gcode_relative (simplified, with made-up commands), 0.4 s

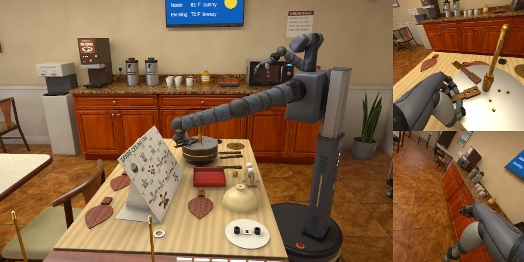R 520 -370 1175, 17 0 -99, 99 0 17, 96, tips 15 -12 123, 21 106 124, 4 106 125, -13 107 122, -28 104 102. L 506 524 872, -17 -46 -87, -94 33 1, 4, tips 18 -33 106, 18 -59 108, 6 -45 63, -10 -42 56, -22 -41 51. Base. Camera -458 1603 1437, 61 -73 -32, -77 -64 -1

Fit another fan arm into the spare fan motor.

T2 G91 G1 X-0.1 Y0.0 Z-2.1 A0.0 B0.0 C0.0 S0.0
T2 M100 (index) -0.1 -2.0 1.1
